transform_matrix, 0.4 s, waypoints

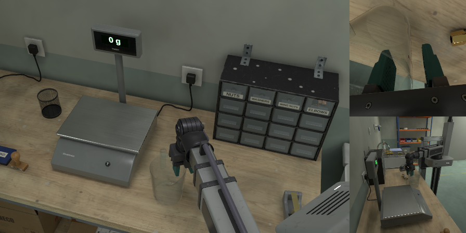R 318 -417 120, 6 4 -100, -83 -55 -7, 40. Base. Camera 128 422 1166, 19 -70 -69, -96 -27 2
matrix: 0.552 -0.832 0.057 0.318 -0.834 -0.550 0.035 -0.417 0.002 -0.067 -0.998 0.120; gripper: 0.040
base: 0.000 0.000 0.000

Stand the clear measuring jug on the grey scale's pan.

matrix: 0.551 -0.832 0.057 0.318 -0.834 -0.550 0.035 -0.417 0.002 -0.067 -0.998 0.121; gripper: 0.000
